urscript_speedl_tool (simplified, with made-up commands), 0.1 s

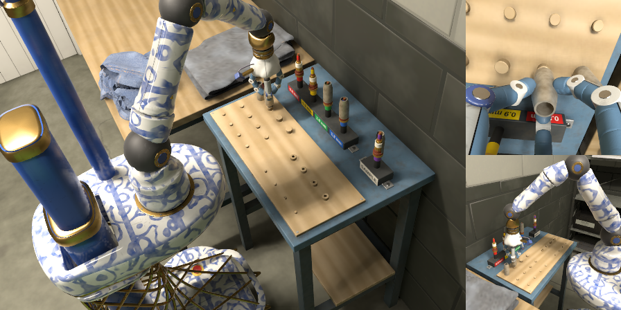R -41 1034 1173, 0 100 0, -6 0 100, 21, tips 0 -17 146, 16 10 146, -16 9 146. Base. Camera 1101, -11 74 67, 99 14 0

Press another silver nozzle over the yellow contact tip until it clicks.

speedl(in_tool([-0.041, -0.004, -0.182, 0.00, 0.00, 0.00]), a=5)
rq_move(245)
set_thumb([0.000, 0.017, -0.018])
set_index([-0.029, -0.011, -0.020])
set_middle([0.019, -0.020, -0.020])
set_base([0.000, 0.000, 0.00])
